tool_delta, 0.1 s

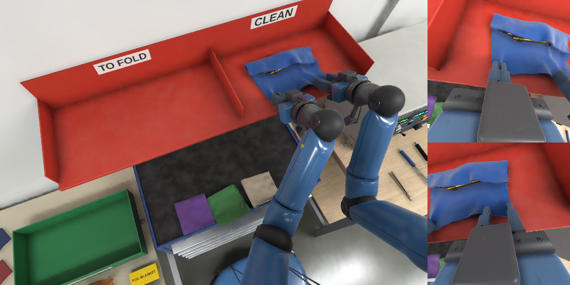R 331 640 529, -31 57 76, 93 0 38, 35. L 178 637 461, -30 58 76, 93 -1 37, 4. Base. Camera 991, -2 90 44, 100 2 0

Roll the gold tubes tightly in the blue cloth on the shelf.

R497498503500499500497 L500500501500500500501 B500500500
